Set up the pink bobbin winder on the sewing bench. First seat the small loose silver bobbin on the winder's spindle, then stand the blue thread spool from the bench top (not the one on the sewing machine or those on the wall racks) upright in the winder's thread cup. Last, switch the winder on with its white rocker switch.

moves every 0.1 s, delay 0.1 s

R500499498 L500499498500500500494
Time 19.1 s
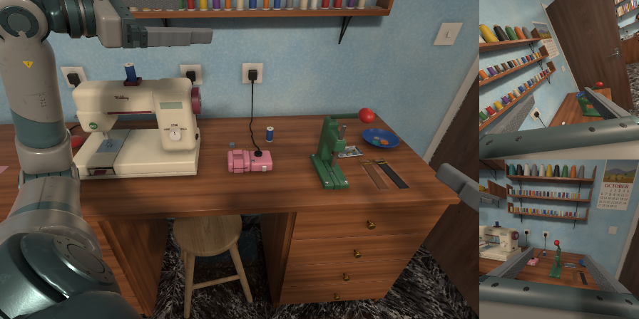C537 R595559323482507598598505518128e622628218 L482519387581513557552528420128e403591348

L504506502498498500500
L510517509495494501491
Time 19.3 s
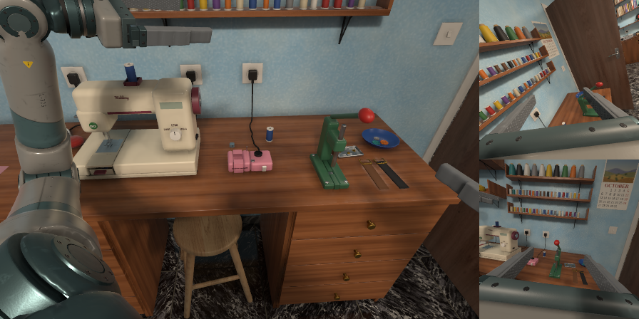C537 R595559323482507598598505518128e622628218 L482519387581513557553528420122e403591348

R500499499 L518531518492489501500
L523542524489486502492
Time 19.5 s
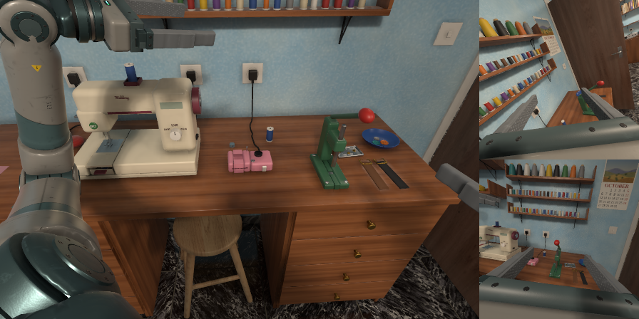C537 R595559323482507598598505518128e623628218 L484523390578515560556525421113e404592348

L525549528487484502500
L523552529486483502491
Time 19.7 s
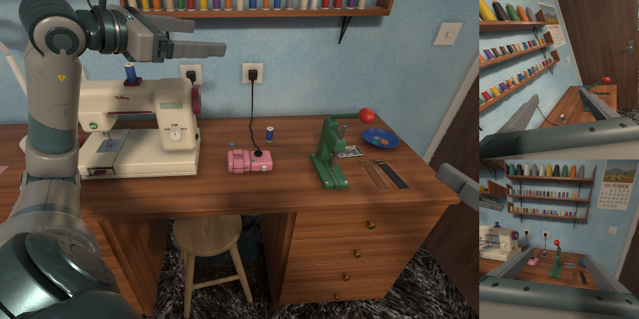C537 R595559323482507598598505518128e622628218 L488531395572521566563520425105e403593348

L522553530486483502500
L521553530487483502491
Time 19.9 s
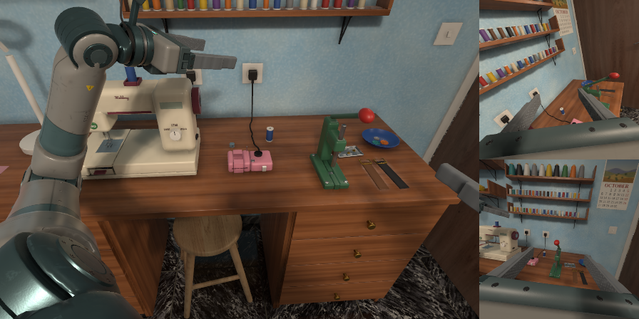C537 R595559323482507598598505518128e622628218 L493541400565528571570514430096e403593348

L519553531487483502500
L517554531486483502491e521502513
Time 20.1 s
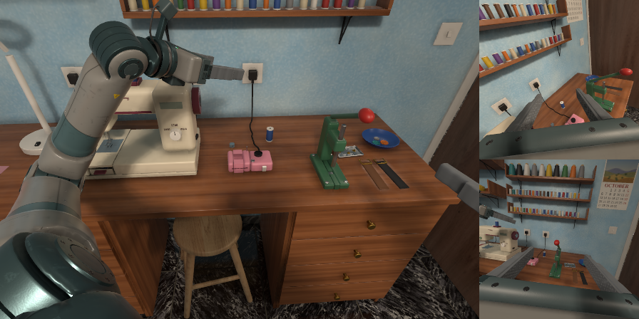C537 R595559323482507598598505518128e622628218 L497551406556535575577510437087e404592349

L516554531486483502500
L515554531486483502492
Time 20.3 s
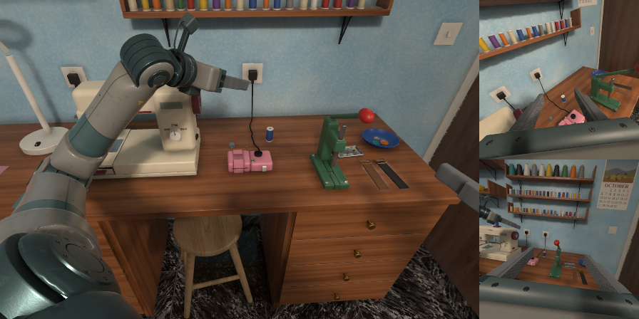C537 R595559323482507598598505518128e622628218 L500561412548542577583506445078e407592351

L512554532487483502500
L510555532487483502500
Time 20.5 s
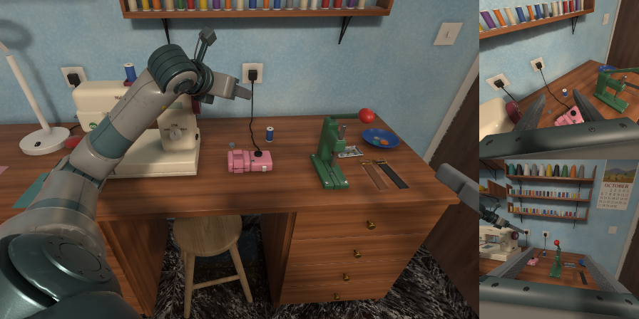C537 R595559323482507598598505518128e622628218 L502571418539549578589502454070e413594353

L507555533487484502500
L505555533486484502500e531510509
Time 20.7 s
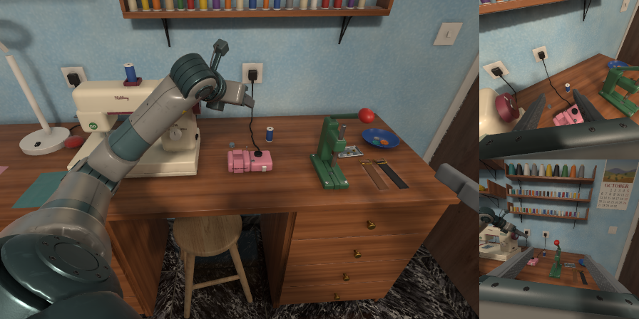C537 R594559323482507598598505518128e622628218 L504581424530556577593500463070e419597355

L502554533487484502500e523501509
L498554533487483502500e518494510
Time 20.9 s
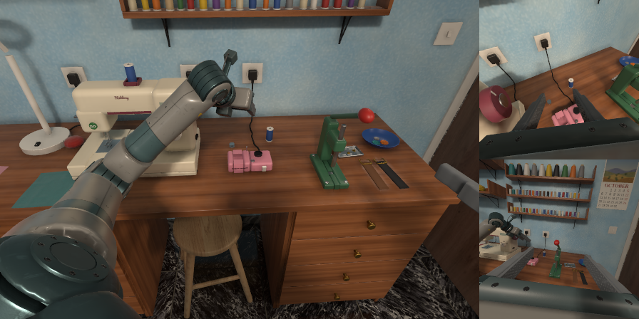C537 R594559323482507598598505518128e622628218 L505592431522563574596498473070e425599356

L493554533487483502500e517494509
L488553533487483502500e517492510
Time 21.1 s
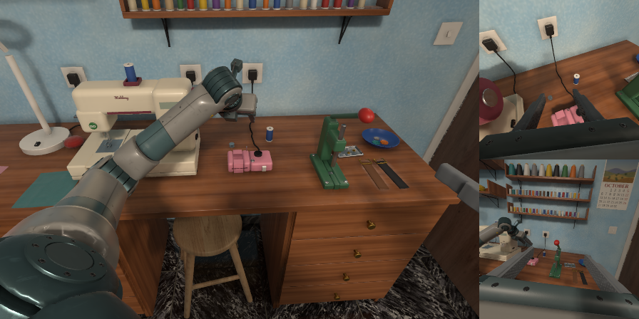C537 R594559323482507598598505518128e622628218 L504602437513570571599498483070e428598358

L483550532487484502500e518495508
L479545531488485501500
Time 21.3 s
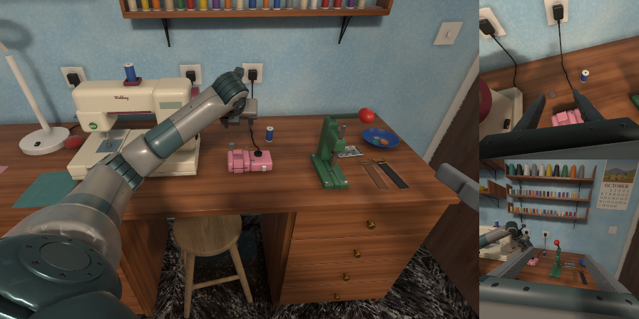C537 R594559323482507598598505518128e622627218 L502612443505575565600498494070e431597360

L480537525490488501500e517498506
R500499498 L483528519492490501500e511493506
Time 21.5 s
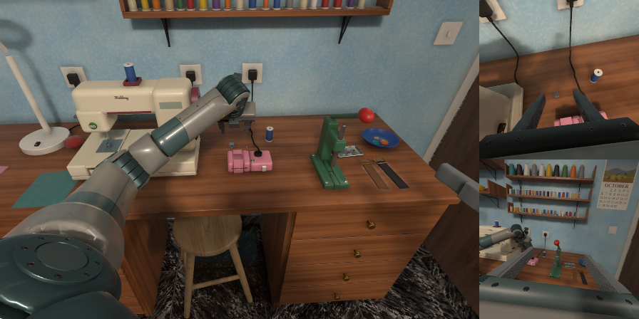C537 R594559323482507598598505518128e622628218 L498620449499580560600499503070e434596361

L488517511495494500500e506492505
L493507505498497500500e503494503
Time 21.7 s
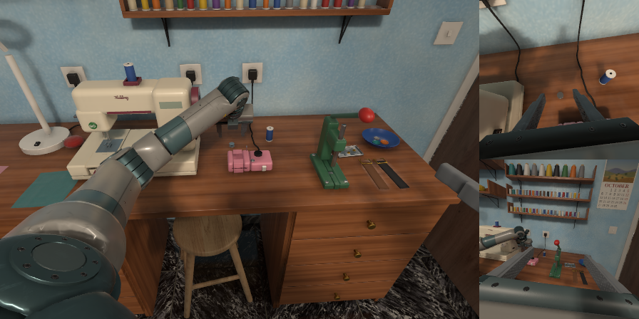C537 R594559323482507598598505518128e622627218 L495625452495583555600500509070e437595362

hold
hold
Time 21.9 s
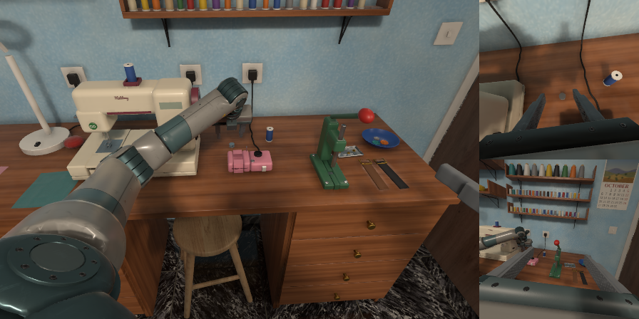C537 R594559323482507598598505518128e622628218 L494627453494584554599500511070e437594363

L500498499
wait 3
L500497498
hold
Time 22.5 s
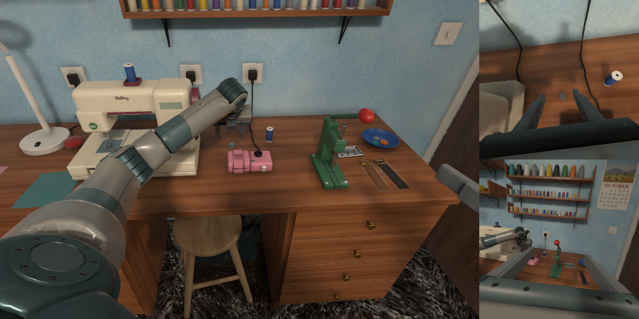C537 R594559323482507598598505518128e622628218 L494627453494584554599500511070e437594363

L500497498
hold
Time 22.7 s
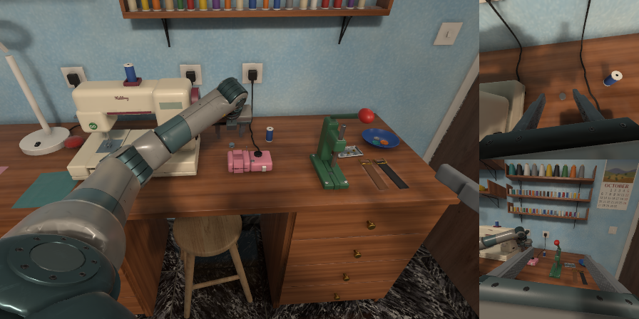C537 R594559323482507598598505518128e622628218 L494627453494584555599500511070e436594363

hold
hold
L502504504500500500489
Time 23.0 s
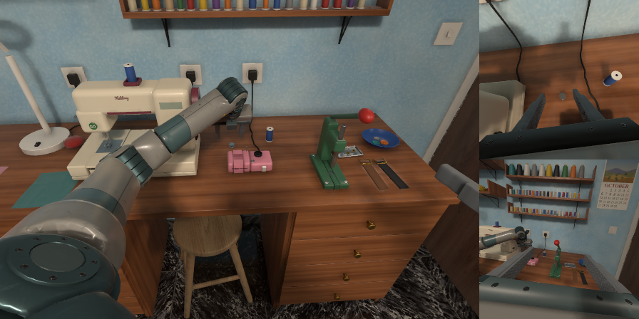C537 R594559323482507598598505518128e622628218 L494626453494584554599500511070e436594363

L504510509500499500471
L505518510
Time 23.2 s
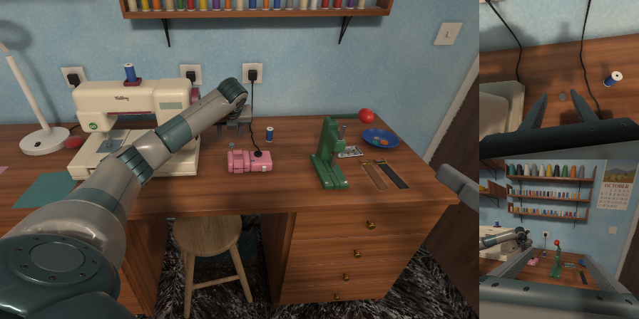C537 R594559323482507598598505518128e622628218 L495627454494584554599500511045e437594363

L504521508
L502519504
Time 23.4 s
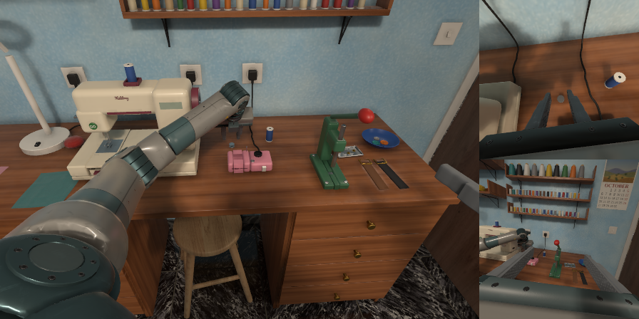C537 R594559323482507598598505518128e622628218 L495631456494584554599500512041e439595363

L501514501
L500508499
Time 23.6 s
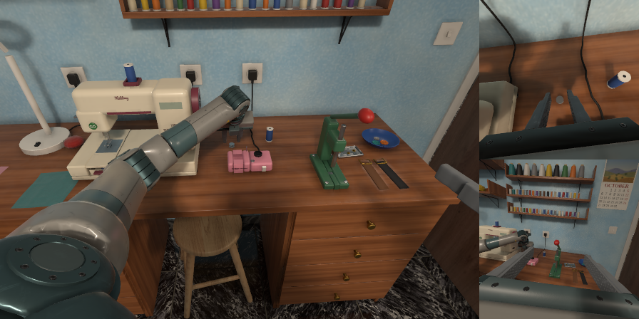C537 R594559323482507598598505518128e622628218 L496635457494584554599500512041e440596363

hold
L500500498
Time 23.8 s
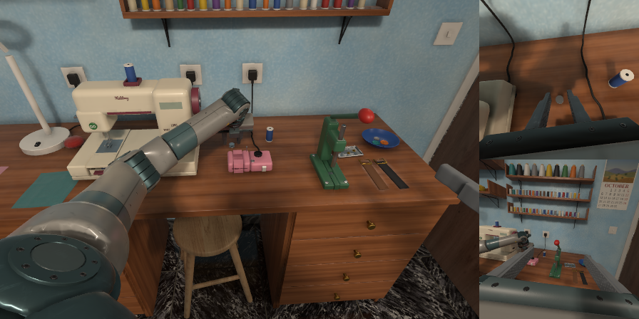C537 R594559323482507598598505518128e622628218 L496637457494584554599500511041e440597362

hold
L500499499500500500460
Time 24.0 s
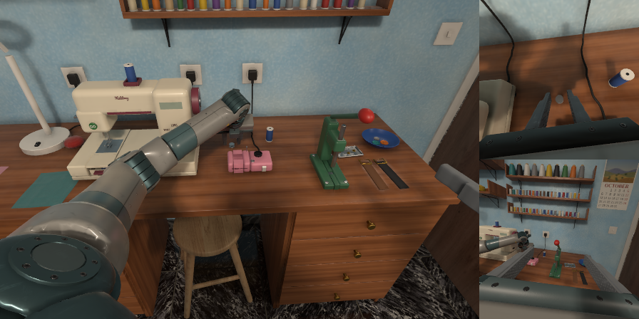C537 R594559323482507598598505518128e622628218 L496637457494584554599500511041e440597362

hold
L500498499
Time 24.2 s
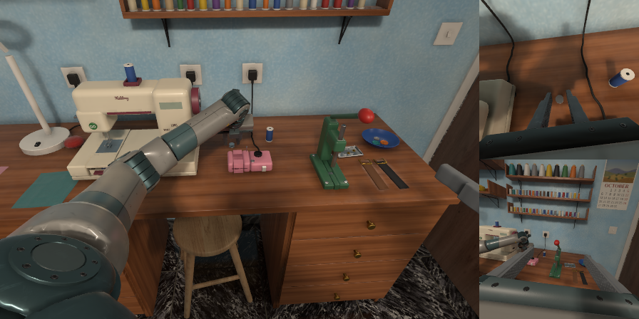C537 R594559323482507598598505518128e622628218 L496637457494584554599500511022e440597362

hold
hold
hold
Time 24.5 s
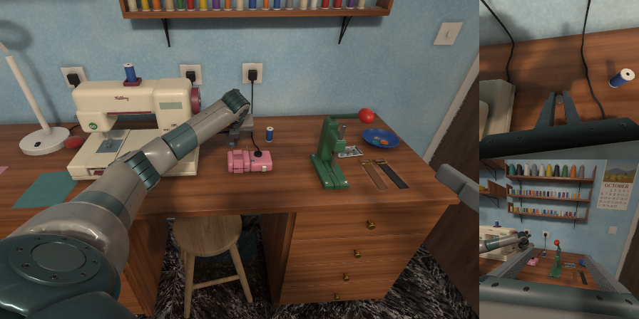C537 R594559323482507598598505518128e622628218 L496637457494584554599500511019e440597362

L504487498501501500500
L511476496502503500500
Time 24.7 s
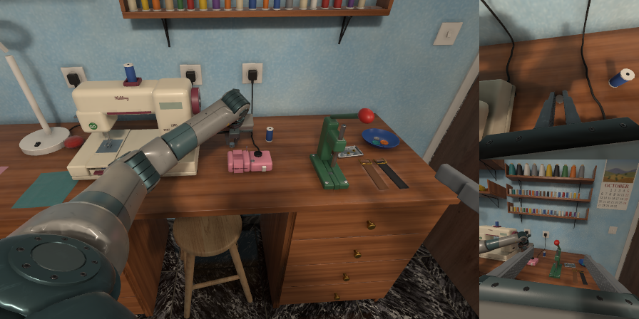C537 R594559323482507598598505518128e622628218 L496637457494584554599500511019e440597362

L525469491503507500500
L538469484504510500500
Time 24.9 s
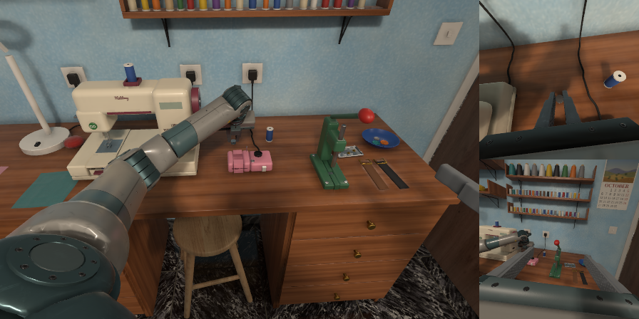C537 R594559323482507598598505518128e622628218 L498632456495583556600500509019e440596363

L545470477506512499500
L544472471507513499500
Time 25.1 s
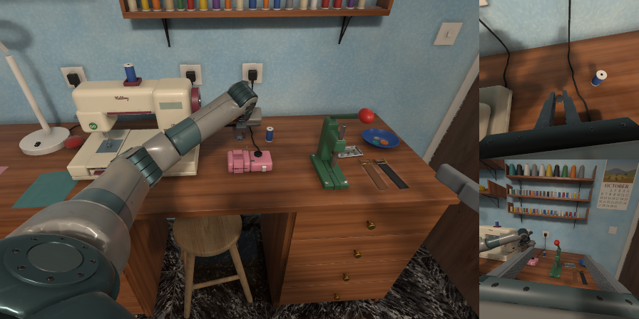C537 R594559323482507598598505518128e622628218 L506627453499581558600500502019e442595363

L538474463507514499500
L531477457507515499500
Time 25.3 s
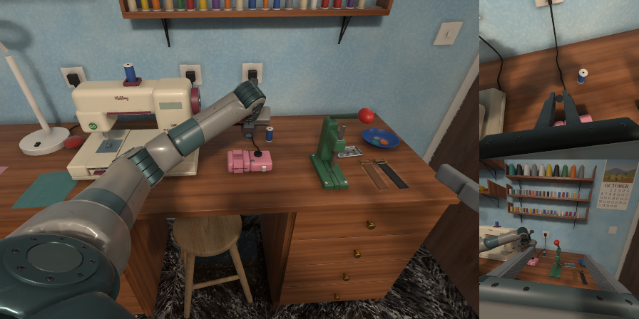C537 R594559323482507598598505518128e622628218 L514622448504578562600499494019e442596363

L520485454507515499500
L510494456507514499500
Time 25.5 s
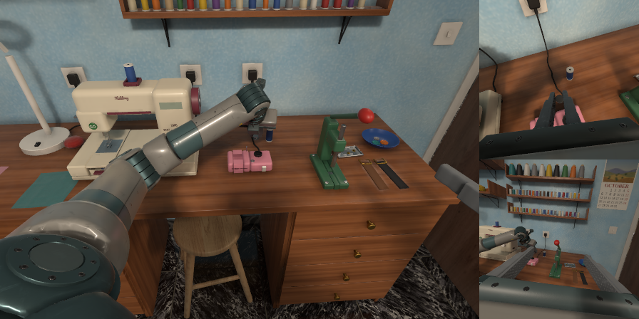C537 R594559323482507598598505518128e622628218 L519618440511575565599499485019e441596363

L502506466505512500500
L499512479504509500500
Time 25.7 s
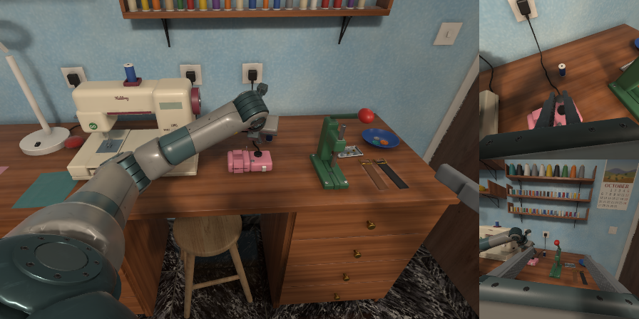C537 R594559323482507598598505518128e622628218 L521617433517572567597500476019e436597361

L498511490
hold
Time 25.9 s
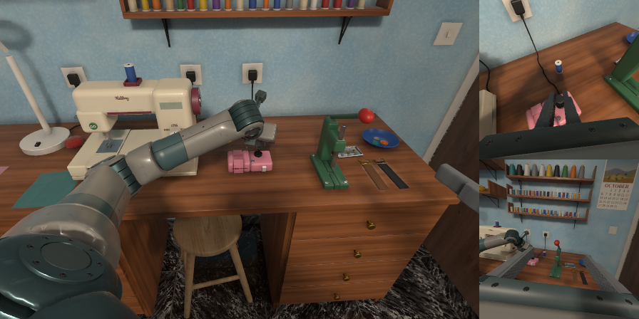C537 R594559323482507598598505518128e622628218 L520620430520571568596501471019e431598359

L500500498500501500500
L500499499
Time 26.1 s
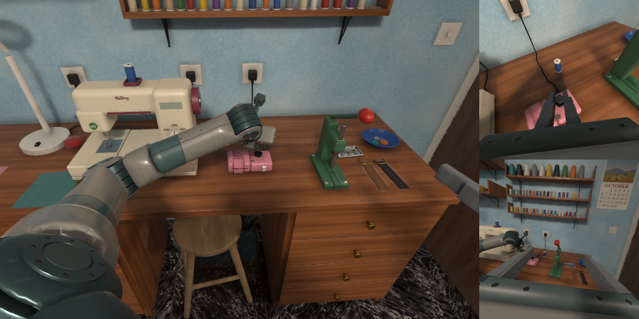C537 R594559323482507598598505518128e622628218 L520621429521571568596500470019e429599358

hold
hold
L499501500
